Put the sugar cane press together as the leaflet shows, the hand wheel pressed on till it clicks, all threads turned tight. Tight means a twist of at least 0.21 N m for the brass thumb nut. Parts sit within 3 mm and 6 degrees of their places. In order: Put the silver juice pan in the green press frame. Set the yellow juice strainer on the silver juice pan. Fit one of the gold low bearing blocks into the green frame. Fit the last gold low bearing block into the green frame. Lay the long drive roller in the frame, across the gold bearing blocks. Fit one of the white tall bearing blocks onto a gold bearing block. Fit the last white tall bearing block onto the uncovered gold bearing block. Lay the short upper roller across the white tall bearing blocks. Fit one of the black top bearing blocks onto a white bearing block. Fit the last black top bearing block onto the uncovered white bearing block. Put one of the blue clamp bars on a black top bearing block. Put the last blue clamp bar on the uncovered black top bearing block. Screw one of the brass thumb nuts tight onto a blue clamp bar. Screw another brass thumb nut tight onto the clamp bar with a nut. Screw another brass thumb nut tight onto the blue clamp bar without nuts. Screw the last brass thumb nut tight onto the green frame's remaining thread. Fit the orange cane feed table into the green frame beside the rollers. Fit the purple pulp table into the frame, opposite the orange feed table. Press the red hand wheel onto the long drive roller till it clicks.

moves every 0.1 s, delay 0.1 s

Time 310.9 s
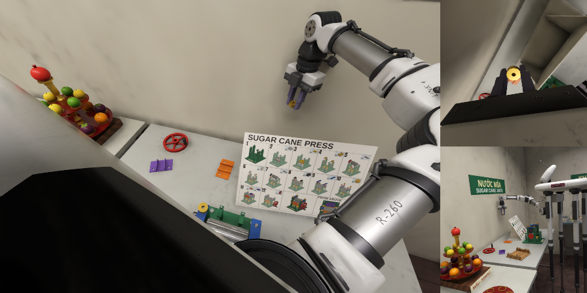C549 R559587375500600500547500412026e574542287 E534549

B475524500
B470530500
B465534499
B461538499
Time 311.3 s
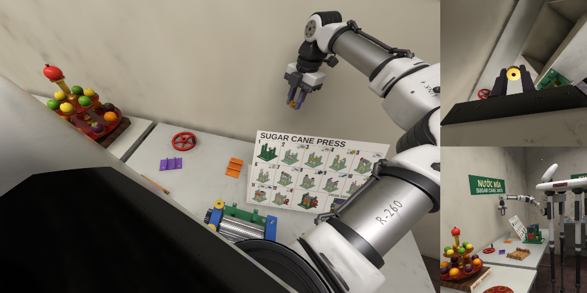C549 R559587375500600500547500412026e574542287 E534549

B458541500
B456543500
B455544500
B455544499
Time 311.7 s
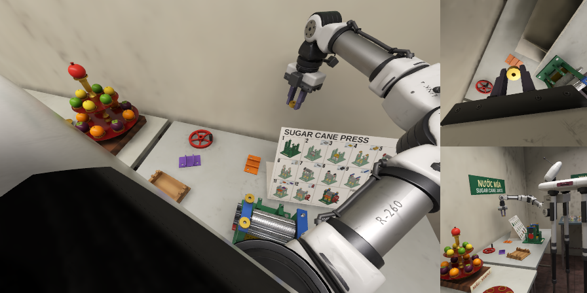C549 R559587375500600500547500412026e575542287 E534549

B456543499
B458541499
B460539500
B464535500
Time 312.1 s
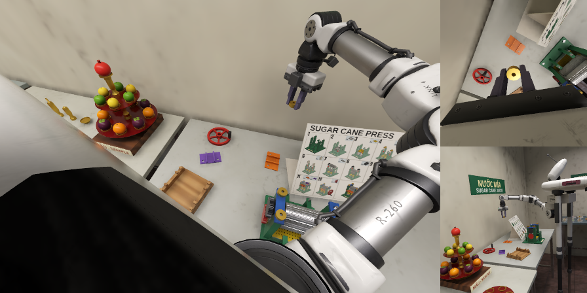C549 R559587375500600500547500412026e575542287 E534549

B469530500
B475525500
B481519500
B487513500
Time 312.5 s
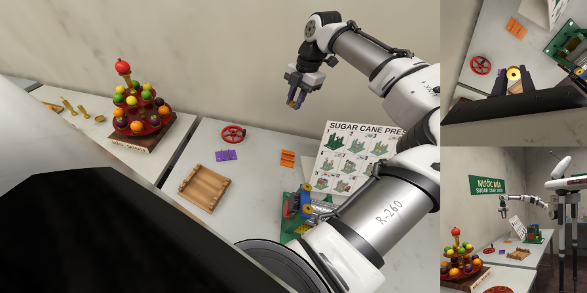C549 R559587375500600500547500412026e575542287 E534549

B493506500
hold
hold
hold
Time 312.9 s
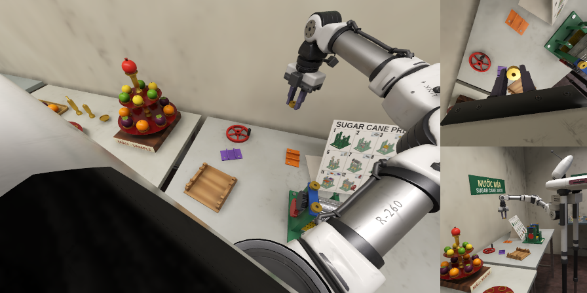C549 R559587375500600500547500412026e575542287 E534549

hold
hold
hold
R505502492500494500500
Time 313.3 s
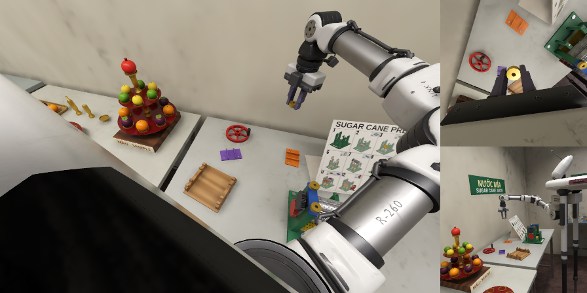C549 R559587375500600500547500412026e575542287 E534549

R510505482500485500500
R518509470500471501500
R522512462500458501500e523512462
R524513458500449501500e523514458
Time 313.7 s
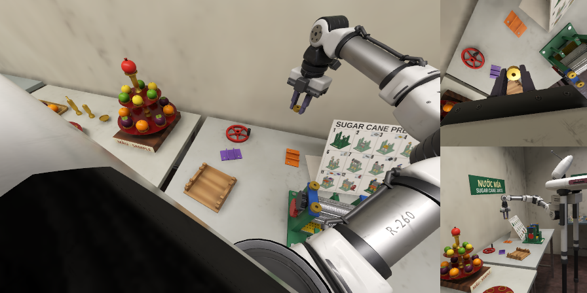C549 R563589369500600500564500423026e579544281 E534549

R523512459499445501500e520516460
R522511462499444501500e517519463
R520511464500443501500e514519465
R520510465500443501500e512519466
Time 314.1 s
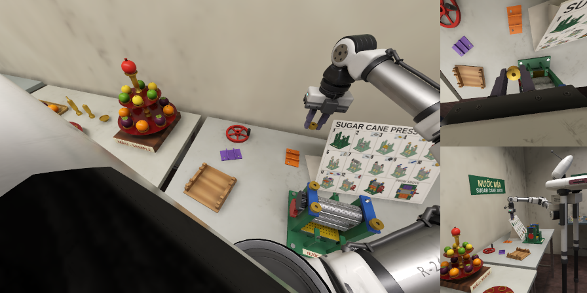C549 R572594352500600500599500487026e588551264 E534549

R519509466500443500500e509515467
R519509468500443500500e505504465
R518510467500442500500e503504466
R519510467500442501500e503511467
